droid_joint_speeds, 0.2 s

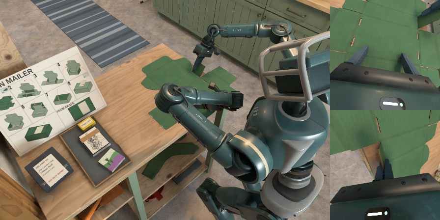R joints 108 32 -115 72 -43 64 27, 568 -120 877, 2 51 -86, 1 86 51, 2. L joints 110 12 -108 133 -127 93 -56, 387 13 868, 76 -2 -65, -3 -100 0, 90. Torso joints 244. Base. Camera -89 662 1761, 48 -41 -77, -67 -75 -2

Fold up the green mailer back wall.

[-0.01, 0.59, 0.15, 0.78, -0.23, -0.82, -0.27, 0.96, 0.00, 0.00, 0.00, 0.00, 0.00, 0.00, 0.00, 0.18, 0.000, 0.000, 0.000, 0.00]
